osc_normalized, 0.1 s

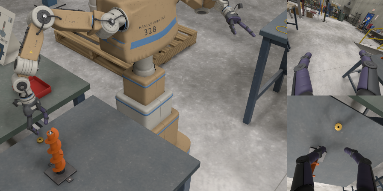R 21 -702 122, 16 6 -99, -35 94 0, 49, tips 0 -33 146, 0 33 147. L 421 294 298, 86 -42 -29, -31 -88 36, 126, tips 0 75 146, 0 -74 147. Base. Camera 1057 -1205 1162, -51 58 -63, 75 66 -1

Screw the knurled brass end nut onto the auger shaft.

[-0.060, -0.011, -0.081, -0.025, 0.057, 0.164, 0.21, 0.000, 0.000, 0.000, 0.000, 0.000, 0.000, 0.000, 0.000, 0.000, 0.000, 0.000, 0.000, -1.00, 0.000, 0.000, 0.000, 0.000, 0.000, 0.000, 0.000, 0.000, 0.000]
